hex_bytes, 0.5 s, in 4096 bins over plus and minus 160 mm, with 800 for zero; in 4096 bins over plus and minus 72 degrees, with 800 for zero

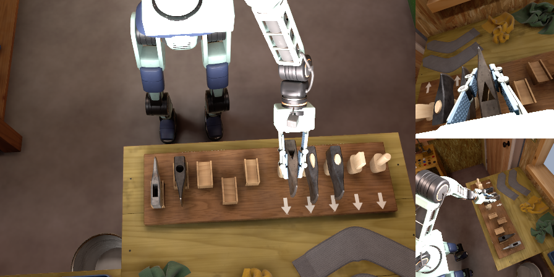R 228 1083 310, 5 65 -76, -100 0 -6, 29. Base. Camera 1262, 0 94 35, 100 0 0

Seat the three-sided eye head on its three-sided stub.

74F7F887B800800800FFF800800800
